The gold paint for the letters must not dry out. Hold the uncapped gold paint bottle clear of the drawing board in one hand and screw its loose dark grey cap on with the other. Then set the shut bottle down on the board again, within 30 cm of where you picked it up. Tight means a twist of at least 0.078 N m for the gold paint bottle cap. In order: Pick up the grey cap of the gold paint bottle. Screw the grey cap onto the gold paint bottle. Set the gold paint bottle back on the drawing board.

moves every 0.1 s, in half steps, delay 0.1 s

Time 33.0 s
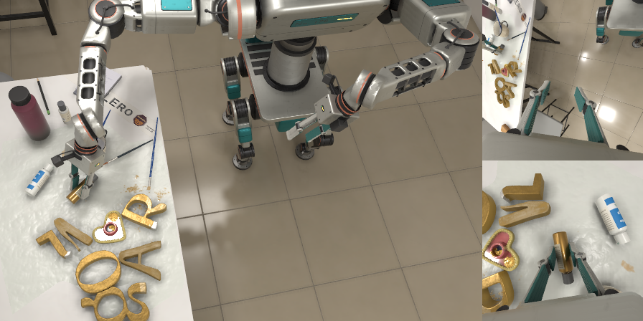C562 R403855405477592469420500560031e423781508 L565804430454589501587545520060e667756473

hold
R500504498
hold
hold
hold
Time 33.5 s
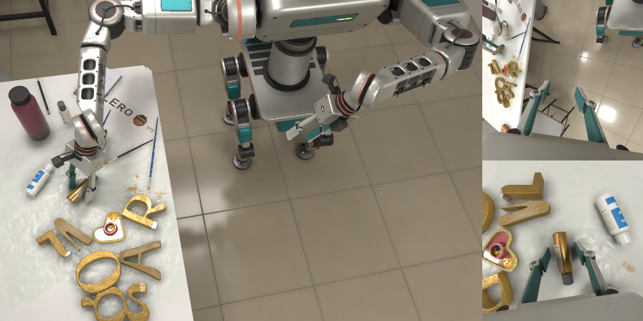C562 R403856405477592469420500560060e423781508 L565804429454589501587545520060e667756473

R502494502
R505478507e497500509
R511456514e497488517
R518428523e495478529 Le498492502
R524412530
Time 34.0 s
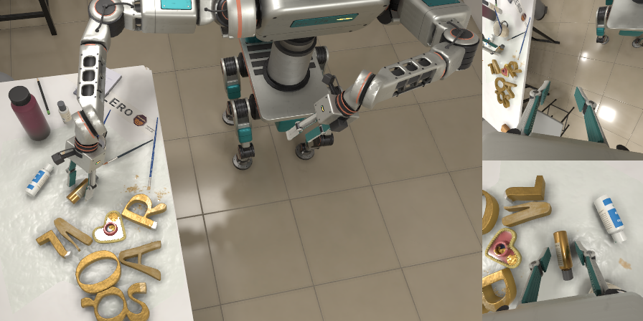C562 R404852406476592469420500560060e423781509 L565804429454589501587545520060e667756473

R526400534
R522404535
R519420529
R516440522
R510462512
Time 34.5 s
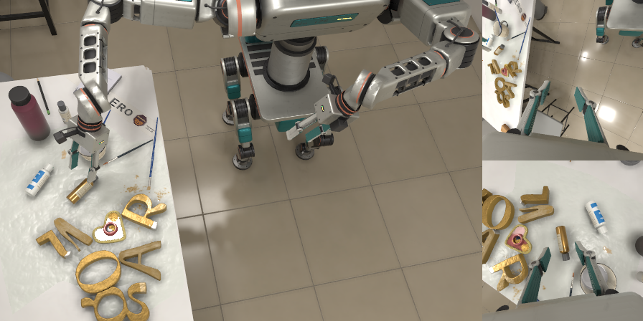C562 R409834412476592469420500560060e422774516 L565804429454589501587545520060e666755474

hold
hold
hold
hold
hold
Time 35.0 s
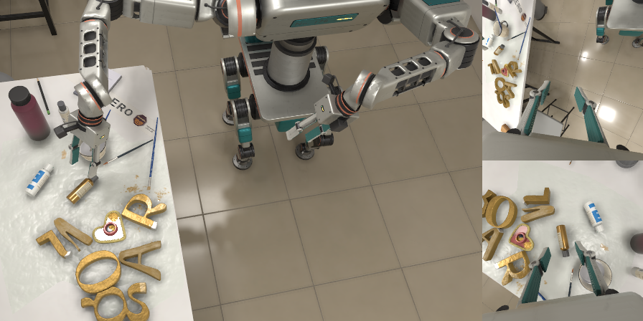C562 R410830413477592469420500560060e422773518 L565804429454589501587545520060e666755474

hold
hold
hold
hold
hold
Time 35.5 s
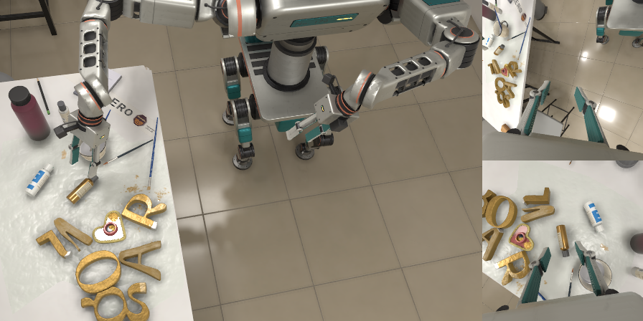C562 R410831413477592469420500560060e422773518 L565804429454589501587545520060e666755474

hold
hold
hold
hold
hold
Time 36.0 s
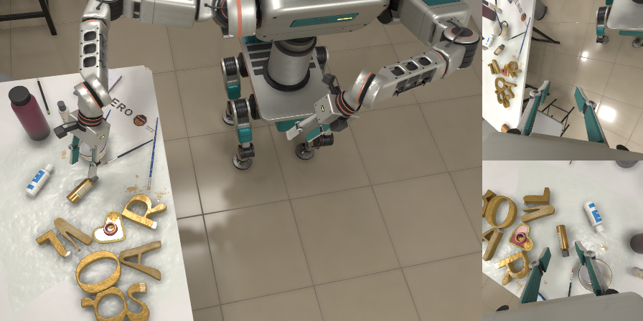C562 R410831413477592469420500560060e422773518 L565804429454589501587545520060e666755474

hold
hold
hold
hold
hold
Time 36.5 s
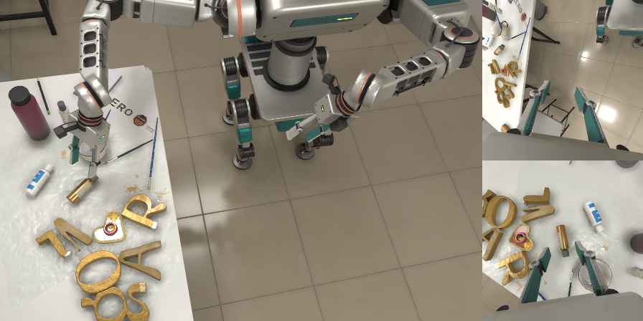C562 R410831413477592469420500560060e422773518 L565804429454589501587545520060e666755474

done
